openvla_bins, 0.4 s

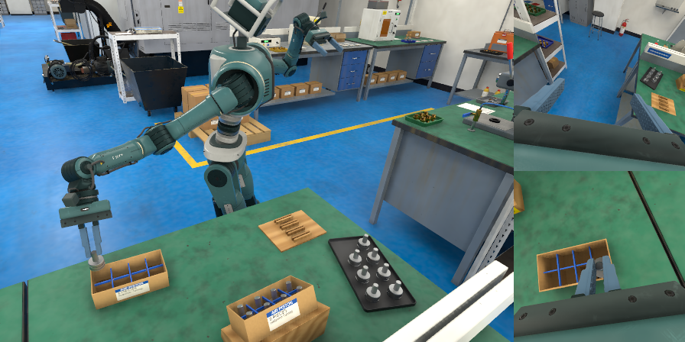R -409 201 800, 20 98 -5, -90 17 -39, 13. L 328 -523 1391, 60 75 -28, -72 36 -59, 110. Base. Camera 726, 4 -86 -51

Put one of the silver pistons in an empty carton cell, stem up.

127 131 129 128 129 129 0 128 128 128 128 128 128 255 128 128 128
